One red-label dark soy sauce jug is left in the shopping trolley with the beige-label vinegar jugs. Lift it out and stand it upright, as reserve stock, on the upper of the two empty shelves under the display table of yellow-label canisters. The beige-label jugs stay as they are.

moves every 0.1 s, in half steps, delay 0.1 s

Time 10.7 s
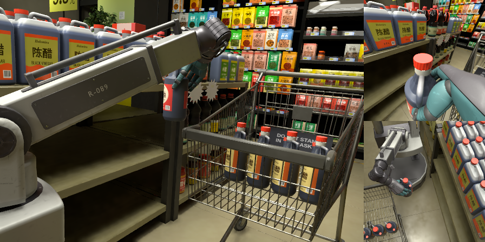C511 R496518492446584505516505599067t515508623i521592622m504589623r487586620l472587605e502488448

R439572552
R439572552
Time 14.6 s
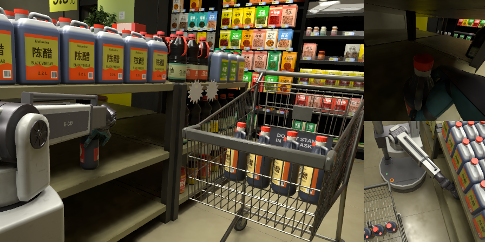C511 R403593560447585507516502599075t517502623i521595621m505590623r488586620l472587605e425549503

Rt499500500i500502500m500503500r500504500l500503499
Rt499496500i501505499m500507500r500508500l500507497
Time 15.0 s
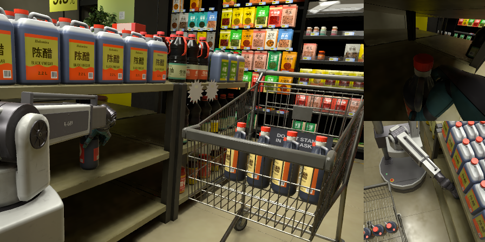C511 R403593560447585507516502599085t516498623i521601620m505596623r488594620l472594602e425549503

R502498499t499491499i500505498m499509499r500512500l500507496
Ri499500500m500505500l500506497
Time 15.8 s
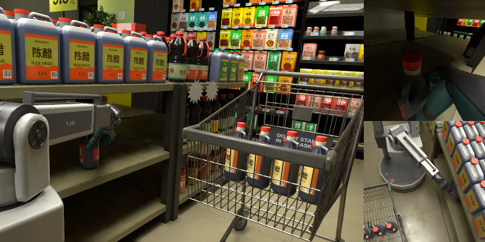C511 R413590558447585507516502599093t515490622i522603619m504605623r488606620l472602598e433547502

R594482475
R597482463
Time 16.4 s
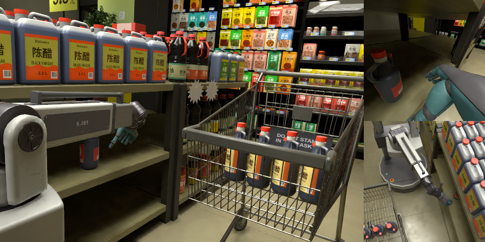C511 R439586546447585507516502599093t515490622i522603619m504605623r488606620l472602598e455543491

R542494477
R523498488
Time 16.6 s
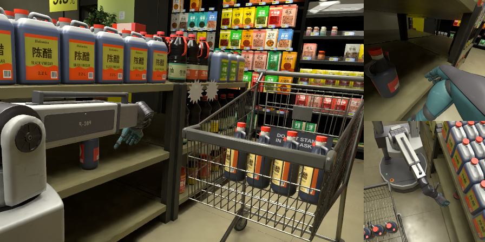C511 R443585543447585507516502599093t515490622i522603619m504605623r488606620l472602598e459542489

hold
hold
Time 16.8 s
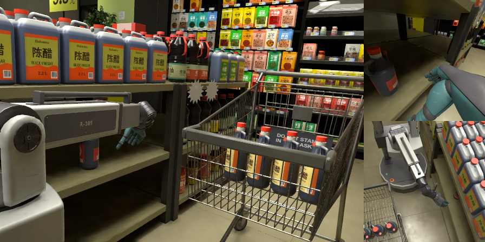C511 R445585543447585507516502599093t515490622i522603619m504605623r488606620l472602598e460542488

hold
hold
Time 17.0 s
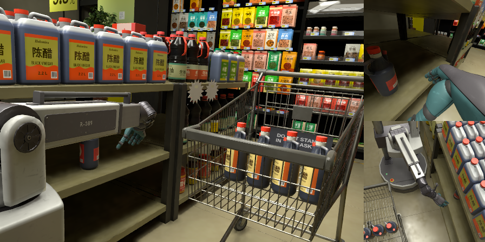C511 R444585543447585507516502599093t515490622i522603619m504605623r488606620l472602598e460542488

hold
hold
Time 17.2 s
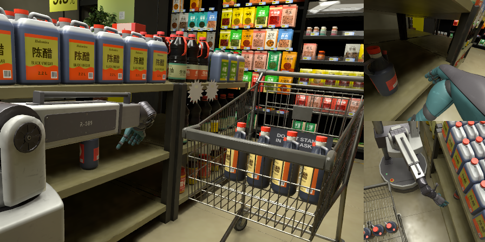C511 R444585543447585507516502599093t515490622i522603619m504605623r488606620l472602598e460542488

hold
hold
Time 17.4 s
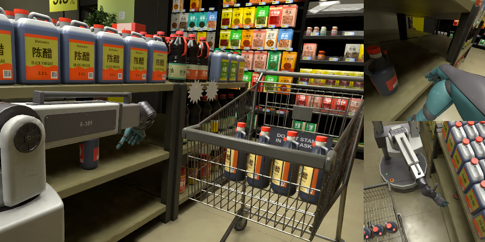C511 R444585543447585507516502599093t515490622i522603619m504605623r488606620l472602598e460542488

hold
hold
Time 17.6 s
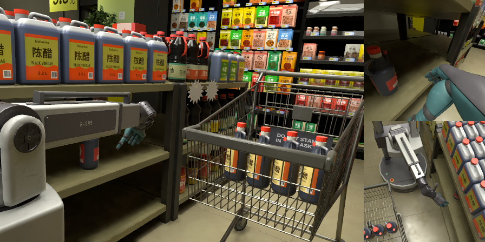C511 R444585543447585507516502599093t515490622i522603619m504605623r488606620l472602598e460542488

done
